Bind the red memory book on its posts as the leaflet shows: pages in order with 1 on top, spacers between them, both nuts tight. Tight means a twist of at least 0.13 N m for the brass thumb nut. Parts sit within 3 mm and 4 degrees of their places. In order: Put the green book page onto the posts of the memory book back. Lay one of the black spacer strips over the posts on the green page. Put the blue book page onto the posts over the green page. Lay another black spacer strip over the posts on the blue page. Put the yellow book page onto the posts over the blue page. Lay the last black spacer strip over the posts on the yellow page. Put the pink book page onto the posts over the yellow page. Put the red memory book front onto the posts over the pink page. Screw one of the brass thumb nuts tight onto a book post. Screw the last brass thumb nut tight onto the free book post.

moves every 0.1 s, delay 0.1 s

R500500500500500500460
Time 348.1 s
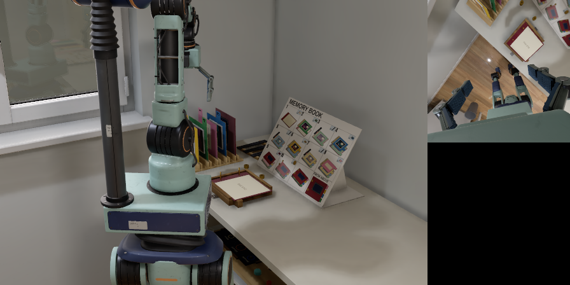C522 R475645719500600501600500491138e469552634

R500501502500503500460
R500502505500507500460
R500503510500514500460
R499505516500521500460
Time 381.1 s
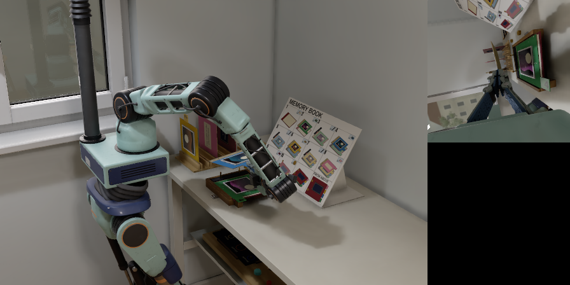C522 R530698698475517595516598486001e494616633

R500522495
R500512500500501500500
R500504501
hold
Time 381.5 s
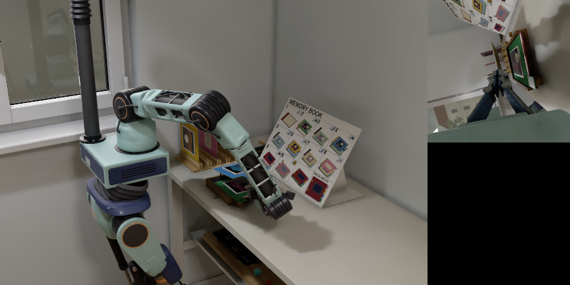C522 R530708695479514597508599488001e495626631

hold
R501505499499500501500
R502510498498500502500
R501512499
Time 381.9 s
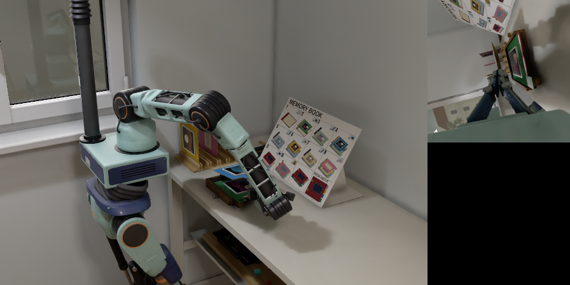C522 R530709695479515597507599486001e495626631

R500511500
R500510500
R500508500
hold
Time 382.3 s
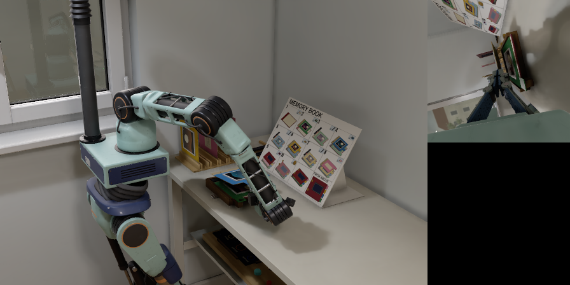C522 R530714694479515597507599486001e496630631

hold
hold
R500507499502500501500
R501515499503500502500
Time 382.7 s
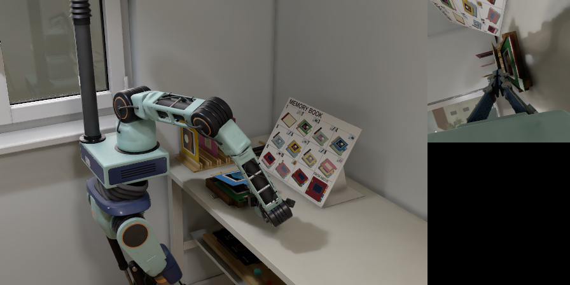C522 R530715694479515597507599486001e496631631

R501518499504500502500
R500516499504500502518
R500510499
R500503500
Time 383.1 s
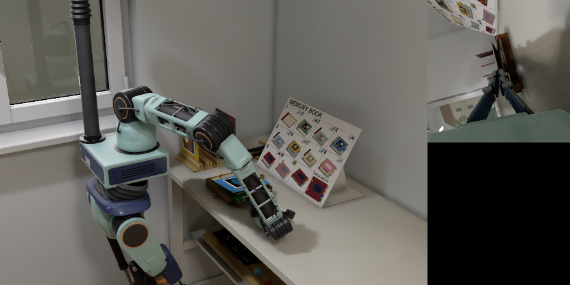C522 R530722694478509597503600492008e498641632

hold
hold
hold
R501503496
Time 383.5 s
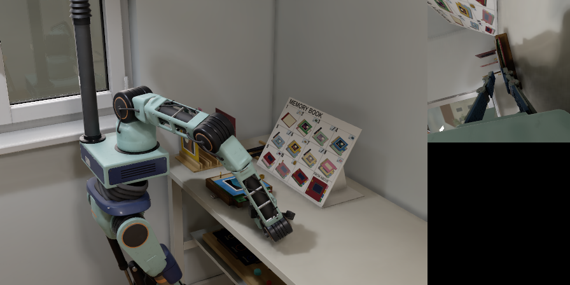C522 R530722694479509597503600492024e498642632

R502505492
R503504486
R504500481
R504489482
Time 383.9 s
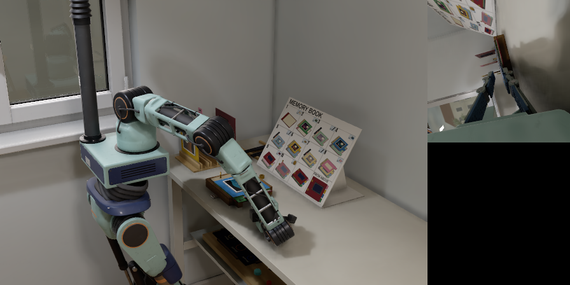C522 R531724689479509597503600492024e497645631

R503478489499500500514
R503469507495498499500
R504467527491495498500
R505477546487493497500
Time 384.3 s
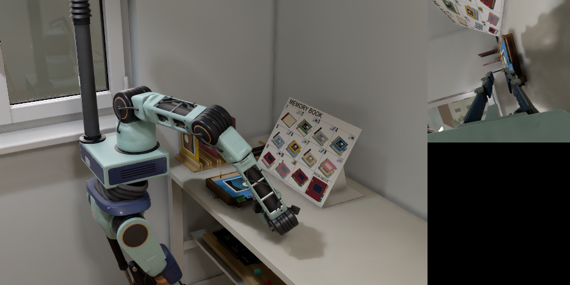C522 R533713689477514596505599486036e497636631

R505491557483493497500
R504497562481493497500
R504497562481492496500
R503497561482493495500
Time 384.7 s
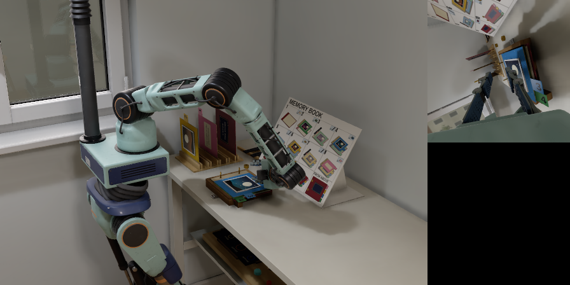C522 R535709714468539586512592463038e503614645

R503497562482494495500
R502497561481494494500
R501497561481494494500
R500497561482495493500
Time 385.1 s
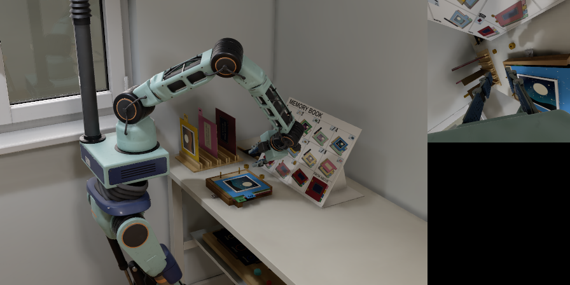C522 R536707741464564568524577440038e508597669

R500497560483495493500
R500497560483495492500
R501498561483496491500
R501498562483497490500
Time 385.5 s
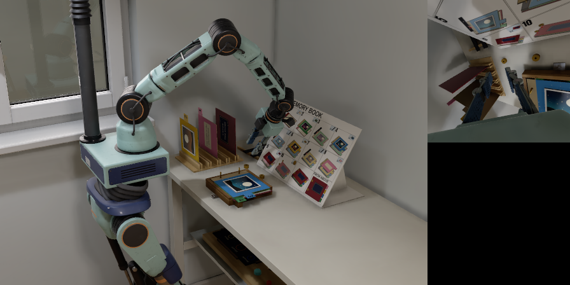C522 R536706768468583546536555425038e506588697

R502499561483497489500
R505502561483496488500
R510505560483497487500
R516508557484497486500
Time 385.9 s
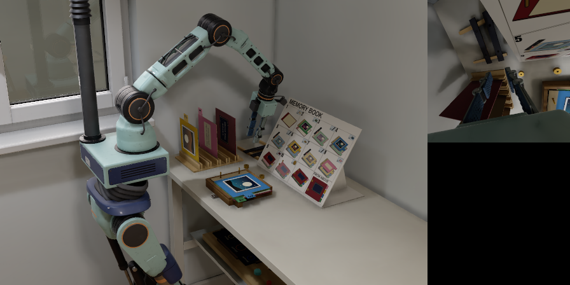C522 R538706795481596521548528417038e499588728

R519510553486497486500
R516510539490498489500
R512507524493499492500
R507504510
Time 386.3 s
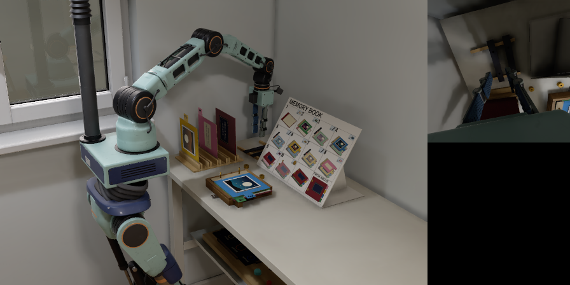C522 R545709816498600502553503416038e492604753

hold
hold
hold
R499510501500500499500
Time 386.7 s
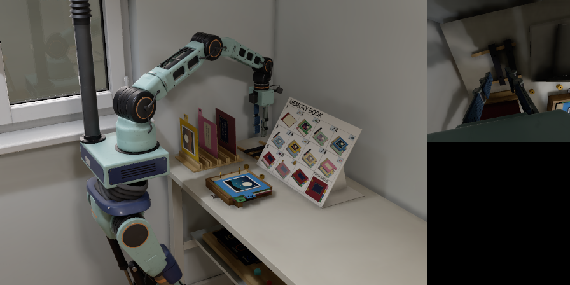C522 R546710817500600500553500415038e492608756

R499521502
R499529502
R500529501501500499500
R499526500
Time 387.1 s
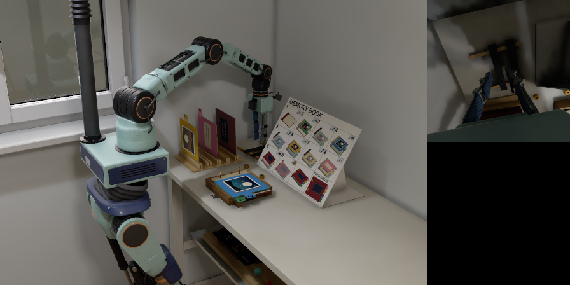C522 R546719818501600500553500415038e492612758

R499521500
R500511501
R501503500
hold
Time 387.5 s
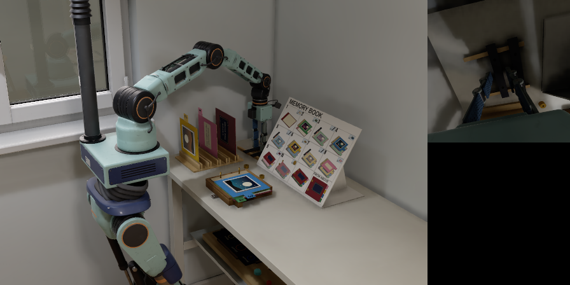C522 R546727818501600501553500416038e493616759

R500500500500500500462
hold
hold
hold
